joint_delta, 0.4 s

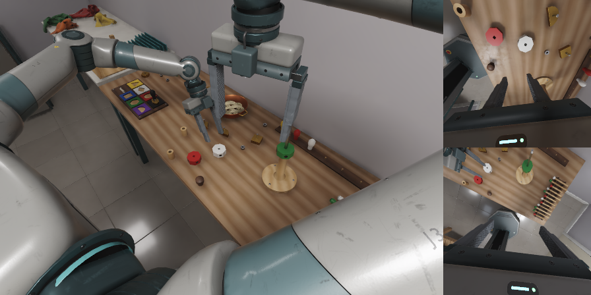R joints 129 42 -96 123 -55 92 -101, 428 -180 498, 0 0 -100, 0 -100 0, 128. L joints 89 29 -104 89 107 -61 125, 628 64 176, -11 -36 -93, 95 -30 1, 54. Torso joints 761. Base. Camera 113 -325 803, 56 39 -74, 52 -85 -5

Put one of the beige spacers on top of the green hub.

R500499500499500501500500 L476665471591482516413500 B500500500
